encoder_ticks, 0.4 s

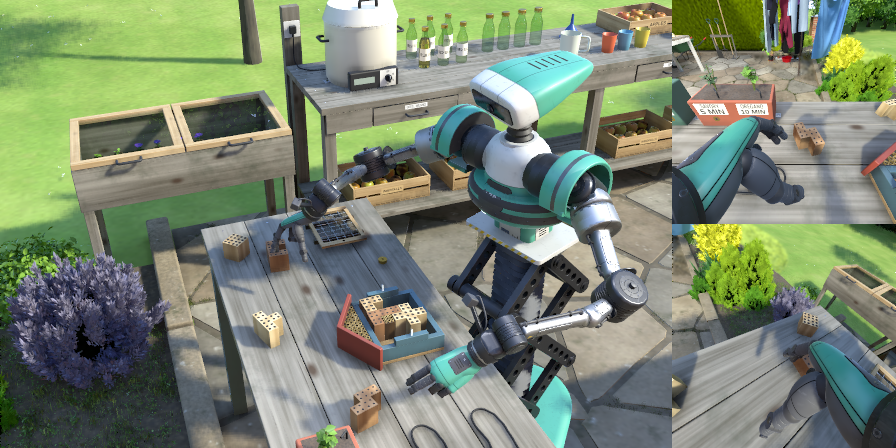R joints 51 51 -43 100 30 -97 110, 570 -331 130, 28 19 -94, 27 -96 -11, 96, tips 15 -12 123, 24 105 124, 6 106 125, -10 41 66, -21 39 60. L joints 46 55 -31 81 87 -56 16, 605 300 147, 1 -58 -81, -100 -1 -1, 73, tips 15 -2 124, 24 -90 125, 6 -91 125, -10 -40 66, -21 -39 60. Torso joints 278. Base. Camera 1414 1174 1263, -48 -71 -52, -82 57 -4
2631,2624,1560,3187,2392,940,3296,96,15,-12,123,24,105,124,6,106,125,-10,41,66,-21,39,60,2567,2673,1694,2966,3035,1414,2232,73,15,-2,124,24,-90,125,6,-91,125,-10,-40,66,-21,-39,60,278,0,0,2048

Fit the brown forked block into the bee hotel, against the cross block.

2616,2716,1541,3213,2306,875,3595,96,15,-12,123,24,105,125,6,106,125,-10,41,65,-21,39,60,2566,2672,1694,2964,3035,1416,2231,74,15,-2,124,24,-91,125,6,-90,125,-10,-40,66,-21,-39,60,279,0,0,2048
